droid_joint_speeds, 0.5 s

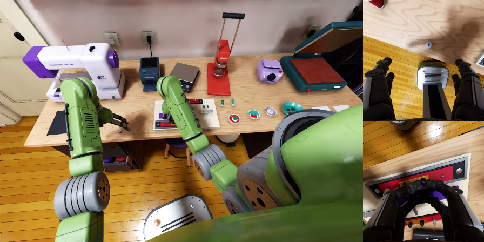R joints -8 -3 48 72 116 147 70, 525 -154 40, 9 -6 -99, 55 84 0, 7, tips 18 -11 146, 18 12 145, -18 4 144, -18 -6 144. L joints -6 -5 81 35 123 144 -141, 535 146 95, 0 0 -100, 0 -100 0, 126, tips 18 74 147, 18 -74 147, -18 -74 147, -18 74 147. Torso joints 619. Camera 98 -26 693, 51 -21 -84, -37 -93 0

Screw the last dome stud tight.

[-0.01, 0.06, -0.10, 0.06, -0.23, 0.20, 0.71, 1.00, 0.001, 0.002, -0.001, -0.002, 0.003, 0.004, 0.000, 0.000, 0.000, 0.000, 0.000, 0.000, 0.00, 0.00, 0.00, 0.00, 0.00, 0.00, 0.00, 0.00, 0.000, 0.000, 0.000, 0.000, 0.000, 0.000, 0.000, 0.000, 0.000, 0.000, 0.000, 0.000, 0.000]
